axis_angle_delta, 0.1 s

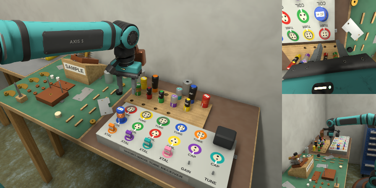R 601 19 135, 0 -1 -100, -45 90 0, 46. Camera 187 -498 598, 55 58 -59, 72 -69 -1

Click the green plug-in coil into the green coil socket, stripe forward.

position: 5.7 3.3 -0.9; rotation: 0.09 -0.07 0.99 5.5
